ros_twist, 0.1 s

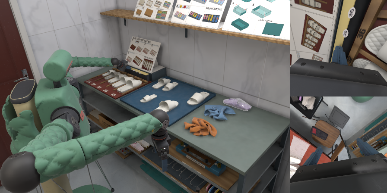R 491 -552 275, 0 0 -100, 0 100 0, 110. L 605 941 104, 71 40 -57, -50 -28 -82, 0. Base. Camera 296 -1325 1043, 17 86 -49, 97 -23 -8

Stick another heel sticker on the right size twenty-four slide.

right_twist: {linear: {x: 0.004, y: 0.003, z: 0.000}, angular: {x: 0.00, y: 0.00, z: 0.00}}
right_gripper: {position: 0.110}
left_twist: {linear: {x: -0.066, y: -0.025, z: 0.124}, angular: {x: 0.00, y: 0.00, z: 0.00}}
left_gripper: {position: 0.000}
cmd_vel: {linear: {x: 0.000, y: 0.000}, angular: {z: 0.00}}
